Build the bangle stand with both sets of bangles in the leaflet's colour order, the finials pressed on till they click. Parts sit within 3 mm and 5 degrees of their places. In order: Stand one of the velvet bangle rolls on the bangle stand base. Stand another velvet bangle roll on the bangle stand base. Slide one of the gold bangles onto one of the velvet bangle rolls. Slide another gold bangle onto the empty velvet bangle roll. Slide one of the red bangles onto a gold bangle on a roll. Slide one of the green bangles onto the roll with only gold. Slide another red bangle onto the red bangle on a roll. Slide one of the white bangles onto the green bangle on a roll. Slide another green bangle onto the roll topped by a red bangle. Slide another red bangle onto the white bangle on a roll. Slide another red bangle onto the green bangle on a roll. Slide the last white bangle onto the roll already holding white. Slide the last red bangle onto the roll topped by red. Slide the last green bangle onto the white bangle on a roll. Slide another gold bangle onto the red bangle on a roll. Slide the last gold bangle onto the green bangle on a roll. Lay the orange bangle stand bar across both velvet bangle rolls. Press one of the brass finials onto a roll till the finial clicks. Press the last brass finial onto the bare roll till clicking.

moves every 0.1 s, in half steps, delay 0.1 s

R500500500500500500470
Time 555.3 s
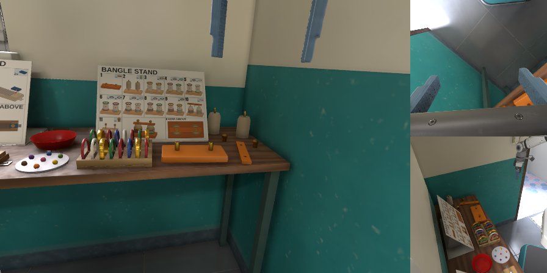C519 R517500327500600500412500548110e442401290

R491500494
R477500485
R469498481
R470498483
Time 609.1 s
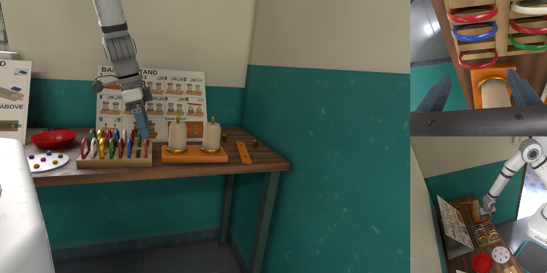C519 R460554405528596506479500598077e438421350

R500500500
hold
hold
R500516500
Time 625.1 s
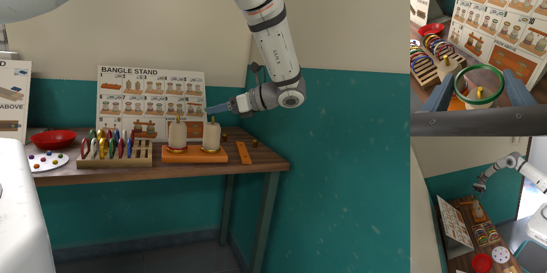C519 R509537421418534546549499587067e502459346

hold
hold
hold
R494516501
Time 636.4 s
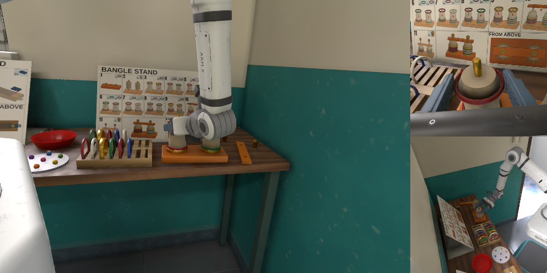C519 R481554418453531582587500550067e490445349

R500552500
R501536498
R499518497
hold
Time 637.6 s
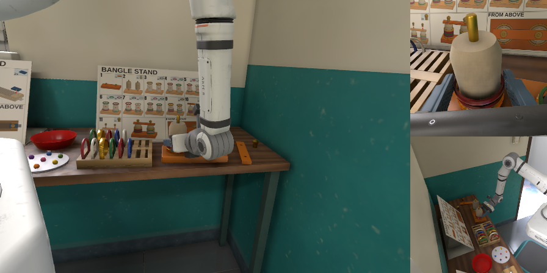C519 R481564418453531582587500550067e494455353

hold
hold
R504490493
R510472481
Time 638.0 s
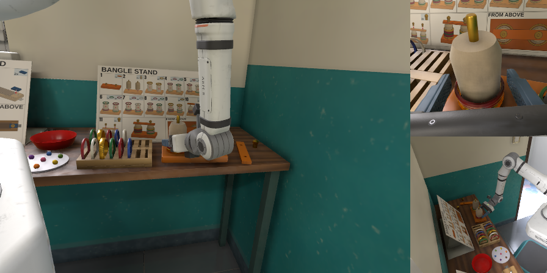C519 R481564418453531582587500550077e494455353

R519450464499498497500
R523432453498496496500
R520426458495492490500
R506432473490486479500
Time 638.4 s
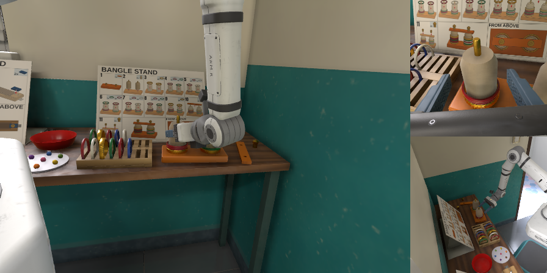C519 R485552410452533581586499551077e494446345

R493446486487482472500
R484456495486480470500
R479468499486480470500
R475476502488480471500
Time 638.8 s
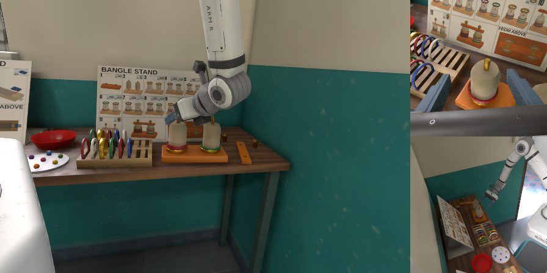C519 R484541407451550571577487563077e485430337

R468486508488480471500
R462496511486480470500
R456504512486480470500
R452510514485480471500
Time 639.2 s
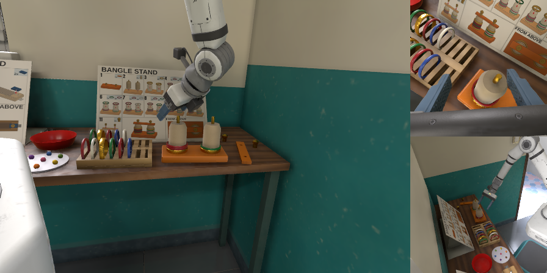C519 R476539409454567558563478575077e474421336

R450512518485482471500
R449514519486482470500
R450514518486480470500
R451514516488480471500
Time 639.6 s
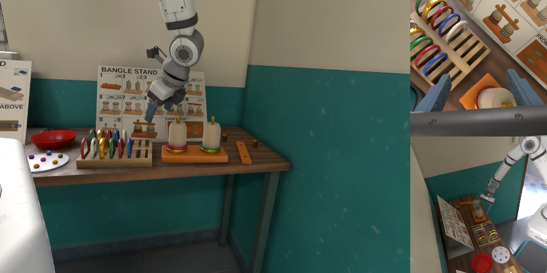C519 R465542413464582545546474585077e462418339

R453514517488480471500
R450512518486482470500
R452512519485482471500
R453514517485480471500
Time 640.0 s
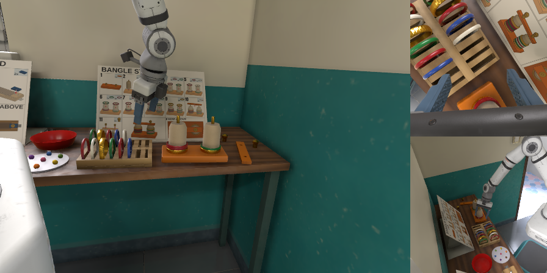C519 R455545416478592532527474593077e452417342

R457514515486480470500
R461514513486480470500
R465514513488482471500
R471518512488482471500
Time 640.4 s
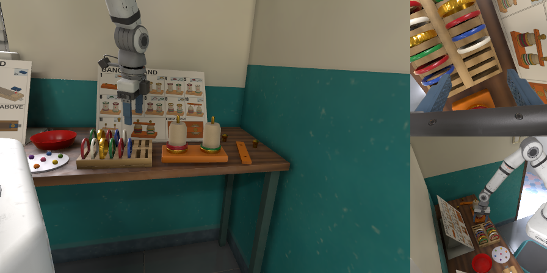C519 R446548420495598520507480598077e442419347

R475520510486480470500
R478520507486480470500
R481520504486482470500
R483518503487482472500
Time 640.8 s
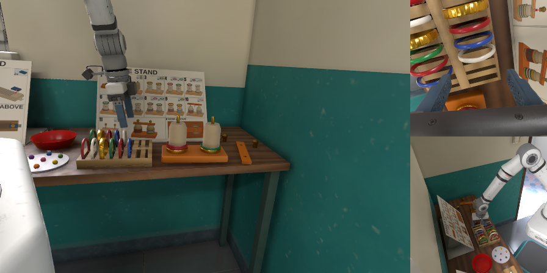C519 R440552422515598511490490599077e433424353

R485516505489484476500
R491512503493490481500
R493506503498494489500
hold
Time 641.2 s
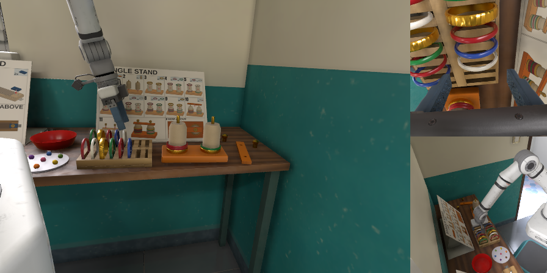C519 R437555423530595507480499598077e426428358

hold
hold
R501516498
R501532498
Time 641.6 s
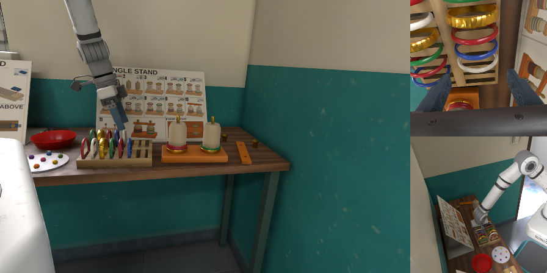C519 R437556423530595507479499598077e425429358

R500546500498498499500
R498548499
R498542499
R500532500
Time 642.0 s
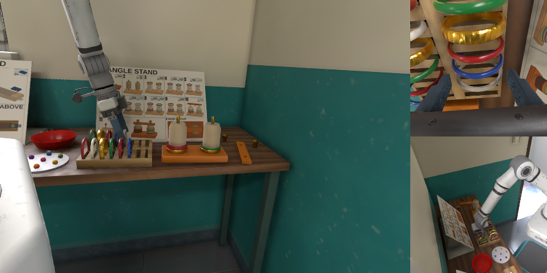C519 R437565422531595507478500598077e425434363

R500520500
R500510500
hold
hold
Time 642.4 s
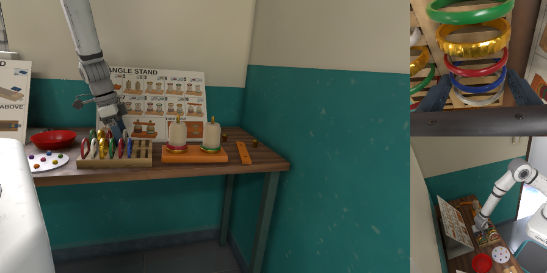C519 R437569422531595507478500598077e424437365

R500500500499500502486
hold
R500498500500500500500
hold
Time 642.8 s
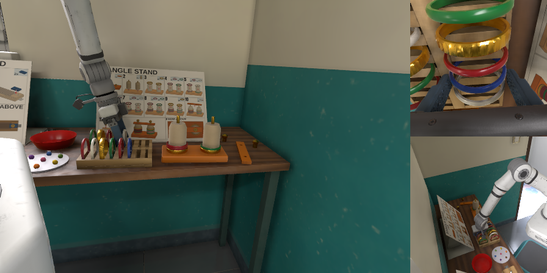C519 R437569422530595506478500598072e425437366

hold
R500500500
R500496500
R500476500
R500452500
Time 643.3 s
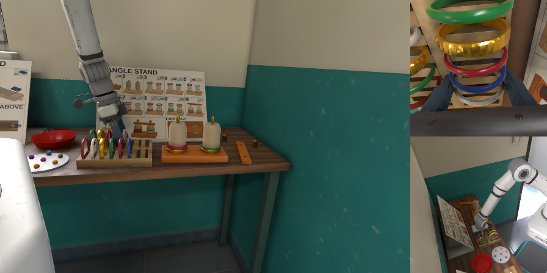C519 R437569423530595506478500598067e425437365

R500426500
R503408499501500503500
R514408497501504513500
R525420495502510523500
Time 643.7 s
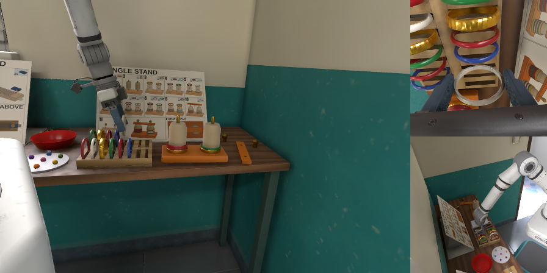C519 R437554423529595507478500597067e426428358

R534438496505512529500
R538452496505512532500
R544462495506512535500
R550468497505512537500
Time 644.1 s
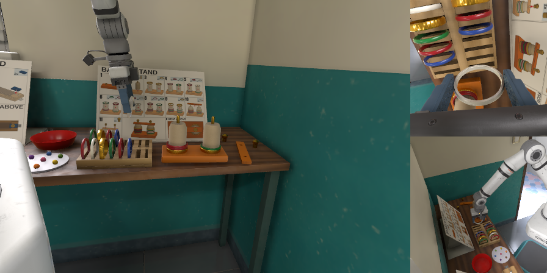C519 R444540422510599508486493599067e435419348

R556476498506514535500
R562482497506514535500
R566490498506512535500
R570496498506512535500
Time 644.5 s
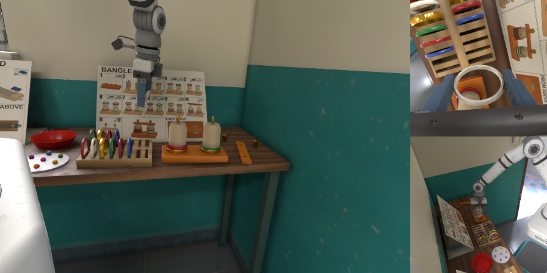C519 R456534421485598513499487599067e447417344

R573498498504512534500
R575498499504514534500
R575498499506514535500
R575498499506512535500
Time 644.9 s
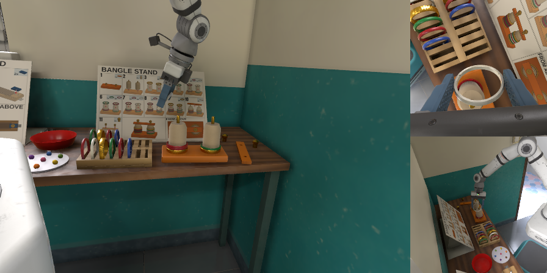C519 R472534421462591519512485598067e462422345

R573498498506512535500
R569500497506514535500
R565502499506514535500
R559502501506512535500
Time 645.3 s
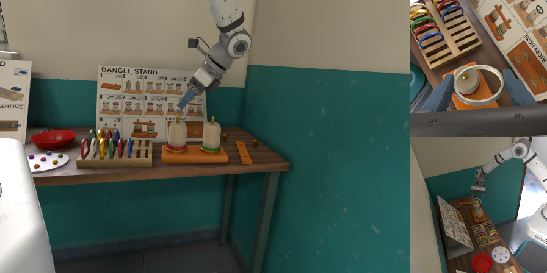C519 R487533420442577527525486596067e477431346

R554504502506512535500
R549506501506514535500
R545508501506514535500
R541508503506512535500
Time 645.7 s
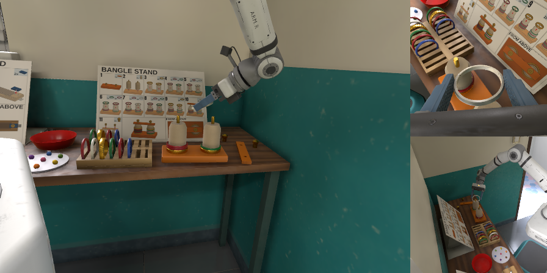C519 R500534420427558536538490592067e491443346

R537510502505512532500
R532510502505512529500
R523506501504510524500
R516504501503506517500
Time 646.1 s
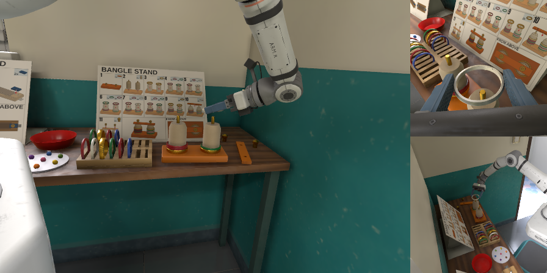C519 R508536421419538545547497588067e501456346

R506502502502504508500
R502500501
hold
hold
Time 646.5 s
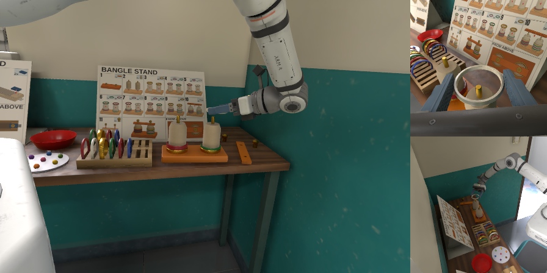C519 R510537421418531548550500586067e503460346

R494518501
R488534504
R487546506
R491550503
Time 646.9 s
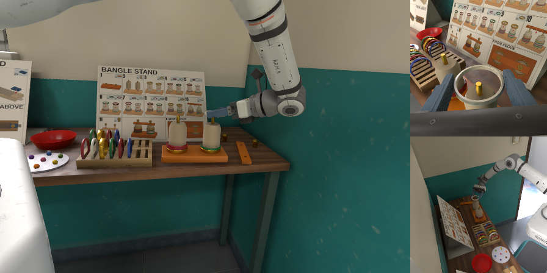C519 R509540422418531548550500586067e503462347

R494554501
R498556499
R500560500
R500564500
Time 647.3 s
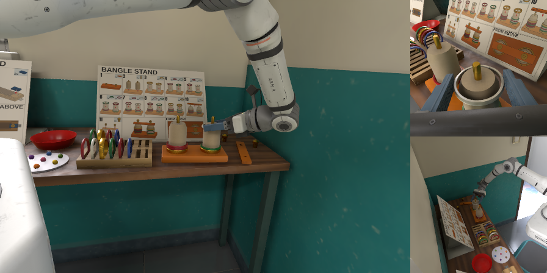C519 R507552422418531548550500587067e505470349

R500554500
R500536500
R500518500
hold
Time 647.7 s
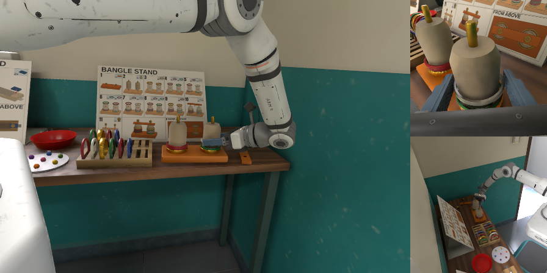C519 R508563422418531548550500587067e507479351

hold
hold
R498498499500500500510
hold
hold
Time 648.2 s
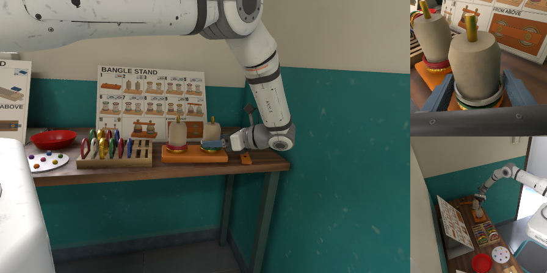C519 R507564422418531548550500586067e507480351

hold
hold
hold
R508490495
R522472488
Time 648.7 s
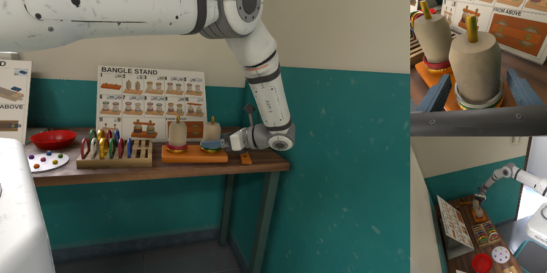C519 R507564422418531548550500586077e507479351

R534448477499500497500
R541426470499498494500
R531416470497494486500
R508420477495490475500
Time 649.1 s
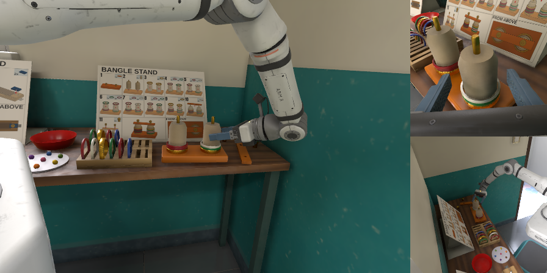C519 R514554418418533547550499587077e508472347

R485430483495486468500
R467444485495486463500
R455460485494486462500
R442472483494486462500
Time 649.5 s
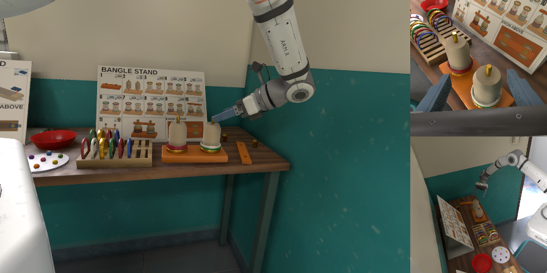C519 R512539414424552539542492591077e500451343

R429484485494486465500
R419498485494486465500
R410506484492486464500
R406510484494486462500
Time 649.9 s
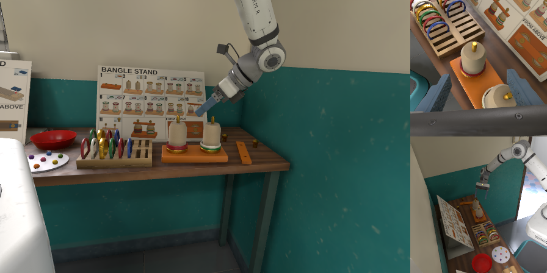C519 R498535410438572530529486595077e485433341

R404512482494486462500
R406512484492486464500
R404512485492486464500
R404510485494486465500
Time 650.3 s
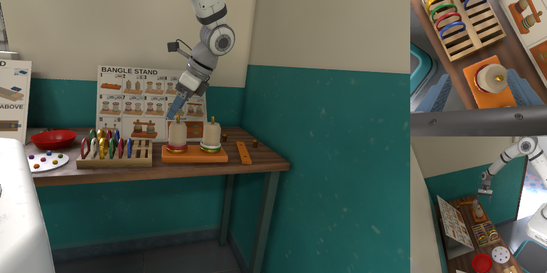C519 R477538407458588521515484598077e467420339

R410512484495486463500
R416514486494486462500
R422520487492486464500
R429526487494486465500
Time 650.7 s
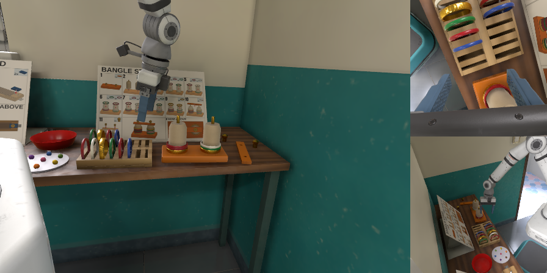C519 R457541404482597513501486599077e449414338

R438530488494486465500
R447534489494486465500
R453538491494488465500
R462540492494488465500
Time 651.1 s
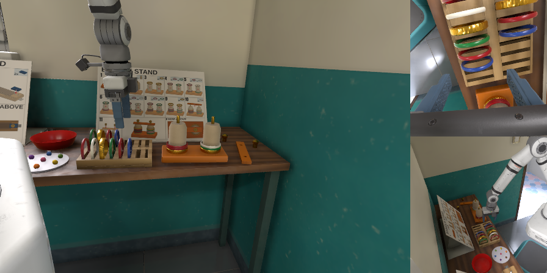C519 R444547401507599508487493599077e436414341

R470534495495488471500
R479524496498492477500
R489514498500496486500
R496506499
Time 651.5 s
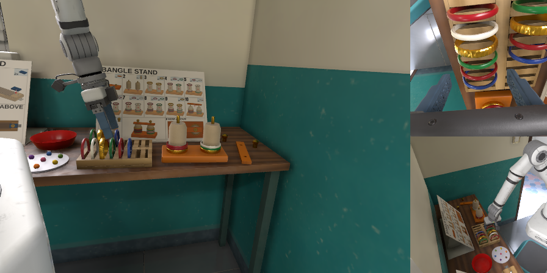C519 R436555400528596507479499598077e426419348

hold
hold
R501516498
R500532500
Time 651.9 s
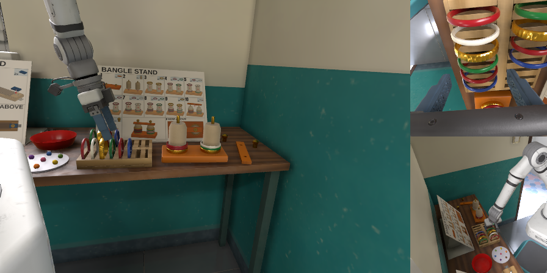C519 R436556400530595507478500598077e424420348

R500544500
R500548500
R500542500
R500532500
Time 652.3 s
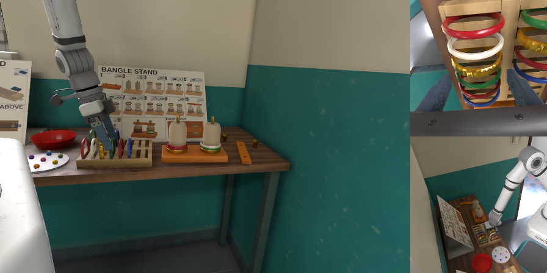C519 R436564400530595507478500598077e424425354

R500518500
R500508500
R500504500
hold
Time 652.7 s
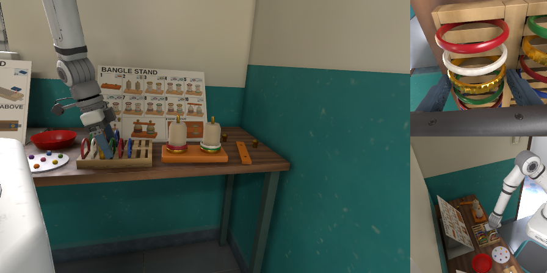C519 R436569400530595507478500598077e423428358

hold
R500500500500500500486
hold
hold
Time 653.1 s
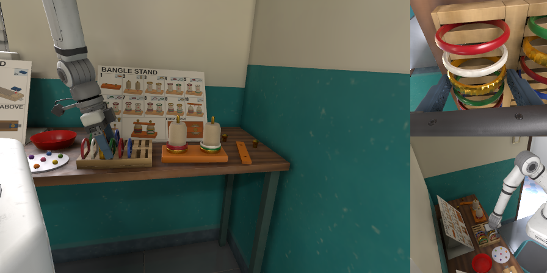C519 R436569400530595507478500598074e423429358

hold
R501494498
R501474498
R500450500
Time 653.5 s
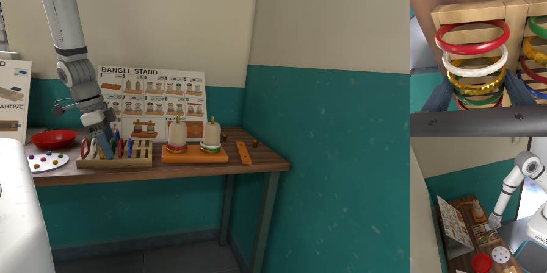C519 R436569400530595507478500598067e423428358

R500422500
R502404501501502503500
R507408500504508512500
R516424498507514522500
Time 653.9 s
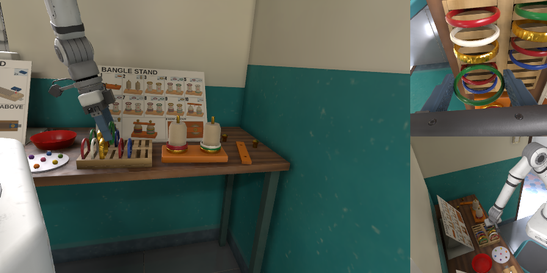C519 R436554400529595507478499598067e425419347

R520442499511518527500
R521454501514520530500
R524462504514520530500
R527470506514520530500
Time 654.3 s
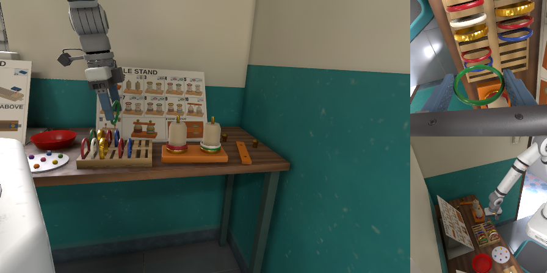C519 R440540400512598512492489599067e432410334

R530478505514520530500
R532482506514520530500
R536488511514520530500
R539494514514520530500
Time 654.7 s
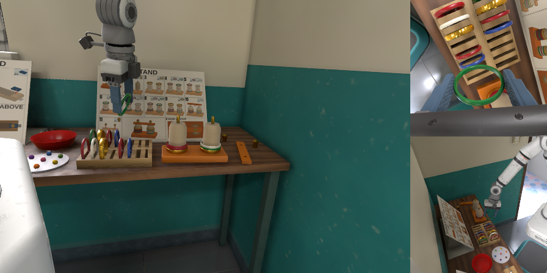C519 R446535401492597522510479597067e440407328

R541498515514520530500
R542498516514520530500
R542498516514520530500
R542498516515520531500
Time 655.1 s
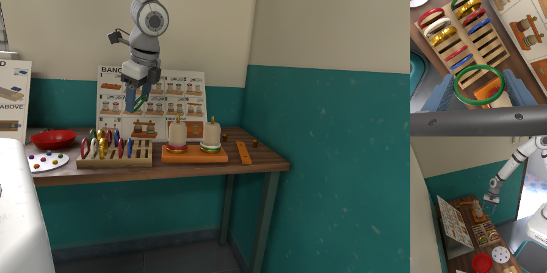C519 R455534404475591534530474592067e449409329

R542498516515520531500
R542498516514520530500
R541498515514520530500
R539500514514520530500
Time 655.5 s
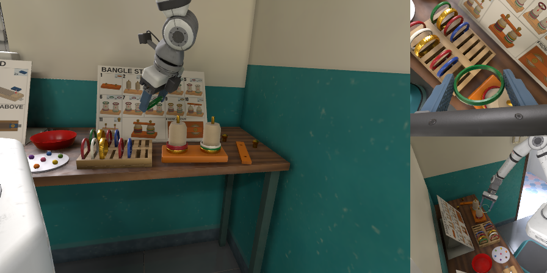C519 R465533407461579547549475583067e459413331

R538500515515520529500
R535502516515520529500
R529504514514520530500
R527506513514520530500
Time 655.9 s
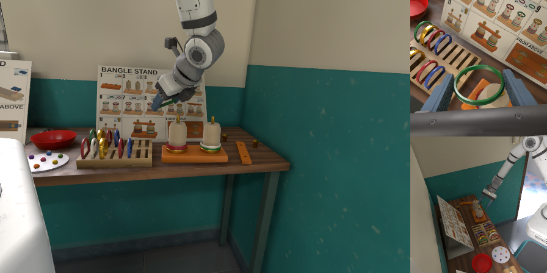C519 R473533411453564561566479572067e469418334

R525508514514520530500
R523510513514520530500
R523510513515520529500
R521508511513518528500
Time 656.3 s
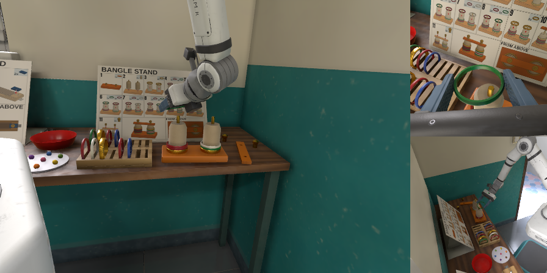C519 R478535414450546574580490560067e479426338

R515506510510514521500
R510504507507510514500
hold
R500500500501502503500
